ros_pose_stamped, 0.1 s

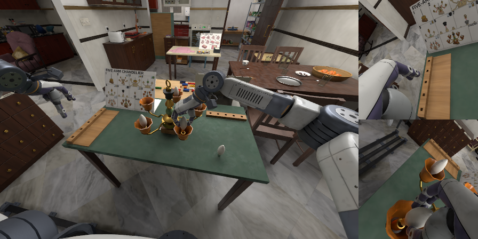R 517 66 995, 1 -1 -100, -11 99 -1, 28, tips 15 26 124, 23 69 125, 6 69 125, -10 42 56, -22 42 51. L 449 551 1077, 8 4 -100, -86 -50 -9, 96, tips 15 10 124, 24 -101 126, 6 -104 125, -10 -40 66, -22 -39 59. Base. Head 11 42. Camera 132 15 1373, 73 13 -67, 18 -98 0
right_pose: {position: {x: 0.5165, y: 0.0660, z: 0.9954}, orientation: {x: -0.056, y: 0.998, z: -0.006, w: 0.005}}
right_gripper: {position: 0.0281}
right_thumb: {thumb_x: 0.0148, thumb_y: 0.0258, thumb_z: 0.1238}
right_index: {index_x: 0.0234, index_y: 0.0687, index_z: 0.1253}
right_middle: {middle_x: 0.0061, middle_y: 0.0691, middle_z: 0.1251}
right_ring: {ring_x: -0.0104, ring_y: 0.0421, ring_z: 0.0561}
right_little: {little_x: -0.0221, little_y: 0.0417, little_z: 0.0507}
left_pose: {position: {x: 0.4490, y: 0.5510, z: 1.0770}, orientation: {x: -0.867, y: 0.497, z: -0.024, w: 0.037}}
left_gripper: {position: 0.0960}
left_thumb: {thumb_x: 0.0149, thumb_y: 0.0104, thumb_z: 0.1235}
left_index: {index_x: 0.0237, index_y: -0.1009, index_z: 0.1259}
left_middle: {middle_x: 0.0062, middle_y: -0.1041, middle_z: 0.1250}
left_ring: {ring_x: -0.0099, ring_y: -0.0401, ring_z: 0.0658}
left_little: {little_x: -0.0216, little_y: -0.0394, little_z: 0.0593}
base: {forward: 0.0000, left: 0.0000, turn_left: 0.000}
head: {pan: 0.183, tilt: 0.740}

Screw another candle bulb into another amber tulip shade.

right_pose: {position: {x: 0.5160, y: 0.0655, z: 0.9860}, orientation: {x: -0.056, y: 0.998, z: -0.017, w: 0.002}}
right_gripper: {position: 0.0133}
right_thumb: {thumb_x: 0.0138, thumb_y: 0.0378, thumb_z: 0.1208}
right_index: {index_x: 0.0226, index_y: 0.0624, index_z: 0.1239}
right_middle: {middle_x: 0.0064, middle_y: 0.0627, middle_z: 0.1236}
right_ring: {ring_x: -0.0106, ring_y: 0.0423, ring_z: 0.0560}
right_little: {little_x: -0.0216, little_y: 0.0417, little_z: 0.0509}
left_pose: {position: {x: 0.4487, y: 0.5510, z: 1.0766}, orientation: {x: -0.867, y: 0.497, z: -0.024, w: 0.037}}
left_thumb: {thumb_x: 0.0150, thumb_y: 0.0106, thumb_z: 0.1235}
left_index: {index_x: 0.0239, index_y: -0.1041, index_z: 0.1247}
left_middle: {middle_x: 0.0062, middle_y: -0.1044, middle_z: 0.1254}
left_ring: {ring_x: -0.0099, ring_y: -0.0400, ring_z: 0.0657}
left_little: {little_x: -0.0213, little_y: -0.0394, little_z: 0.0594}
